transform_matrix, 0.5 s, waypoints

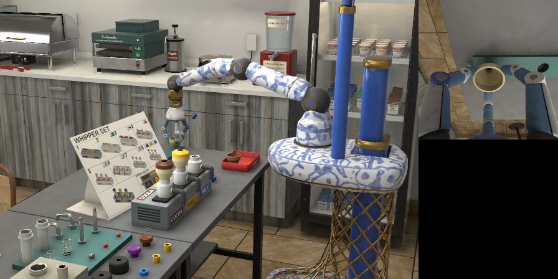R 696 -73 60, 1 0 -100, 51 86 1, 51, tips 0 -32 146, 30 17 146, -29 17 146. Base. Camera -369 2273 818, 34 -89 -28, -93 -36 0
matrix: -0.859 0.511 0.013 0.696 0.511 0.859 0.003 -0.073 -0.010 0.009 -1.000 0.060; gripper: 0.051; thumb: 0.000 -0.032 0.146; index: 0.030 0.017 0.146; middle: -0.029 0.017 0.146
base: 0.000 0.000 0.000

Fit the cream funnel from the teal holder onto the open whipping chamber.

matrix: -0.859 0.511 0.013 0.675 0.511 0.859 0.003 -0.040 -0.010 0.009 -1.000 0.135; gripper: 0.036; thumb: 0.000 -0.013 0.139; index: 0.005 0.003 0.135; middle: -0.004 0.003 0.135
